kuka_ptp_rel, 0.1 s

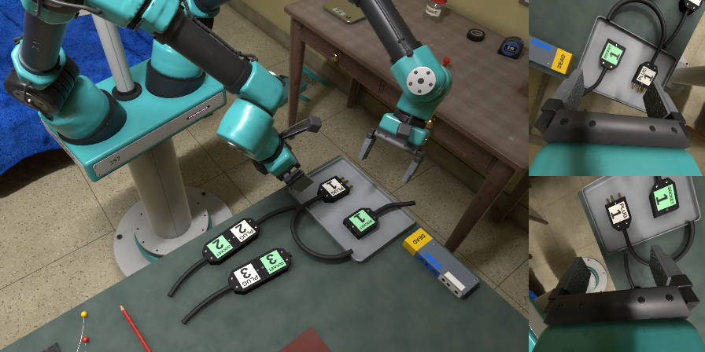R joints -27 42 103 19 20 117, 594 64 947, 19 54 -82, 94 -35 0, 94. L joints 0 46 73 17 57 87, 731 213 949, 7 -57 -82, -99 -13 0, 94. Camera 973 -386 1621, -46 44 -77, 69 72 0

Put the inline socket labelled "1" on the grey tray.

END
